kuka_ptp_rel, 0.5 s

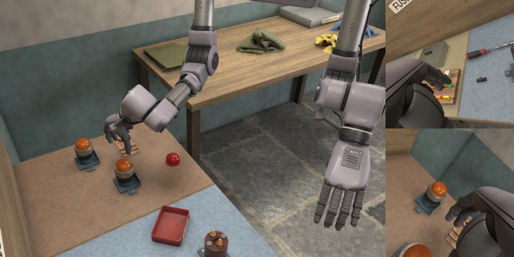R joints 13 -7 77 -42 -103 107, 437 -325 146, 0 0 -100, -34 -94 0, 67, tips 15 6 124, 24 87 125, 5 87 126, -11 40 66, -27 38 59. L joints 6 1 113 1 -82 1, 497 276 249, 0 0 -100, -100 0 0, 96, tips 15 12 123, 26 -105 124, 5 -106 125, -16 -106 122, -40 -102 103. Torso joints 656. Base. Camera 1069 230 819, -72 -35 -60, -43 90 0

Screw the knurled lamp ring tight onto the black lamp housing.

END
